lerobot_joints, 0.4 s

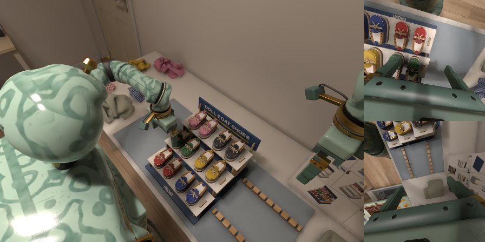R joints 149 45 -118 84 -104 127 -101, 504 -311 410, 0 0 -100, 100 0 0, 110. L joints 94 36 -79 126 132 -123 -47, 387 115 192, 0 -1 -100, 0 100 -1, 110. Torso joints 262. Base. Camera 145 -281 799, 42 50 -76, 75 -66 -2
{"right_j1.pos": 148.8, "right_j2.pos": 45.5, "right_j3.pos": -118.2, "right_j4.pos": 84.3, "right_j5.pos": -103.9, "right_j6.pos": 126.6, "right_j7.pos": -100.7, "right_grip.pos": 100, "left_j1.pos": 94.3, "left_j2.pos": 35.6, "left_j3.pos": -78.8, "left_j4.pos": 126.0, "left_j5.pos": 132.4, "left_j6.pos": -122.5, "left_j7.pos": -47.5, "left_grip.pos": 100, "t1.pos": 261.7, "forward.pos": 0.0, "left.pos": 0.0, "turn_left.pos": 0.0}

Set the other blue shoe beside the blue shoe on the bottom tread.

{"right_j1.pos": 148.8, "right_j2.pos": 45.4, "right_j3.pos": -118.2, "right_j4.pos": 84.4, "right_j5.pos": -103.9, "right_j6.pos": 126.6, "right_j7.pos": -100.8, "right_grip.pos": 100, "left_j1.pos": 93.4, "left_j2.pos": 54.6, "left_j3.pos": -73.5, "left_j4.pos": 126.3, "left_j5.pos": 136.8, "left_j6.pos": -125.8, "left_j7.pos": -64.2, "left_grip.pos": 100, "t1.pos": 261.7, "forward.pos": 0.0, "left.pos": 0.1, "turn_left.pos": 0.0}
